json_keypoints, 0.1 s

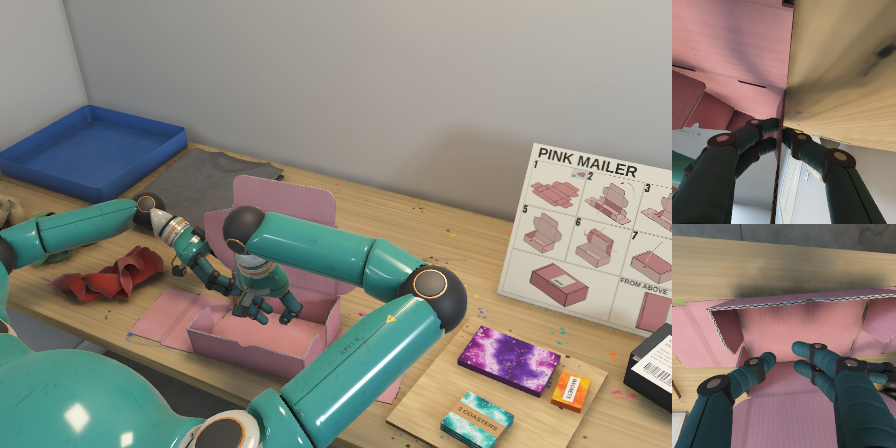R 452 -54 104, 27 6 -96, -10 99 4, 18, tips 0 -17 145, 12 17 147, -12 18 147. L 553 96 48, 0 -87 -49, 98 10 -19, 0, tips 0 4 144, 12 -11 146, -12 -14 144. Base. Camera -320 -630 954, 71 41 -57, 47 -88 -4
{"right": {"points": [420.2, -61.3, 219.7, 453.9, -72.6, 103.5, 450.1, -35.3, 104.9], "thumb": [0.0, -17.2, 145.0], "index": [11.5, 16.5, 146.8], "middle": [-11.5, 18.3, 146.6]}, "left": {"points": [553.3, 201.1, 106.7, 562.7, 97.3, 46.4, 543.2, 95.2, 50.3], "thumb": [0.0, 4.1, 143.8], "index": [11.5, -11.4, 146.4], "middle": [-11.5, -14.0, 144.1]}, "base": [0.0, 0.0, 0.000]}

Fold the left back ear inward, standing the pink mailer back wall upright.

{"right": {"points": [432.3, -97.6, 243.6, 456.9, -98.4, 125.2, 457.6, -68.3, 129.0], "thumb": [0.0, -13.2, 146.0], "index": [11.5, 11.5, 146.8], "middle": [-11.5, 13.3, 146.6]}, "left": {"points": [553.2, 201.0, 106.0, 563.0, 97.2, 45.7, 543.0, 95.0, 49.6], "thumb": [0.0, -17.9, 130.8], "index": [11.5, 12.6, 134.4], "middle": [-11.5, -0.1, 138.2]}}
